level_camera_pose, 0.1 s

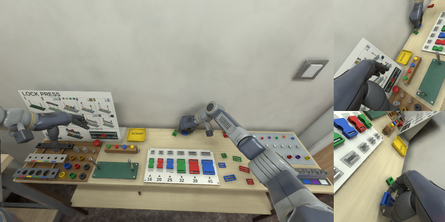R 106 658 496, 0 98 17, -100 0 5, 15, tips 15 26 124, 15 69 125, 7 44 69, -10 40 61, -21 40 56. L -348 437 309, 0 100 0, -54 0 -84, 96, tips 15 12 123, 21 -106 124, 4 -106 125, -13 -107 122, -28 -104 102. Base. Camera 1481, 0 70 71, 100 0 0
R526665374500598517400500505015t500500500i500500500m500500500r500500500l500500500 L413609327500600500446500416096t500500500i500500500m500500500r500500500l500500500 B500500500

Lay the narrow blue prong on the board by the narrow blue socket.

R525660370500599517400500505001t501515496i502485496m500500498r500500498l500500499
